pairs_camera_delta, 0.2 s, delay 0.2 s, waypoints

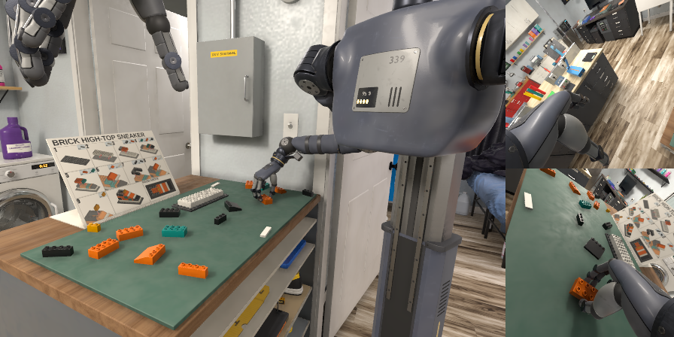R 49 111 1122, -2 98 21, -90 7 -42, 30, tips 15 25 125, 24 69 126, 6 70 125, -10 41 66, -22 39 60. L -125 -85 263, -2 98 21, 84 -10 54, 96, tips 15 12 123, 21 -106 124, 4 -106 125, -13 -107 122, -28 -104 102. Base. Camera 371, 2 -98 -21

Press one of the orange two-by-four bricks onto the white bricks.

R: position x=-18 y=-19 z=-8 rotation rx=+0.3 ry=+0.2 rz=-0.2 grip=-18 thumb thumb_x=+2 thumb_y=+20 thumb_z=-6 index index_x=-2 index_y=-11 index_z=-3 middle middle_x=+0 middle_y=-8 middle_z=-3 ring ring_x=+0 ring_y=+0 ring_z=-3 little little_x=+1 little_y=+1 little_z=-3 | L: position x=+0 y=+0 z=+0 | base forward=+0 left=+0 turn_left=+0.0
